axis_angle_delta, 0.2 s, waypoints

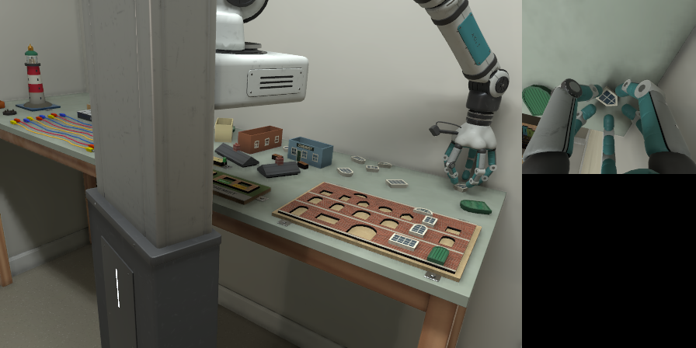R 708 -191 885, 0 0 -100, 95 -33 0, 44, tips 0 -30 146, 28 -9 146, 18 24 146, -18 24 146, -29 -9 146. Base. Camera -372 -625 1244, 61 71 -35, 77 -63 6

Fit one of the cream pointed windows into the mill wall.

position: 0.0 0.0 -0.8; rotation: -0.14 -0.09 0.99 0.3; gripper: 4.4; thumb: 0.0 0.0 0.0; index: 0.0 0.0 0.0; middle: 0.0 0.0 0.0; ring: 0.0 0.0 0.0; little: 0.1 0.0 0.0
base: 0.0 0.0 0.0
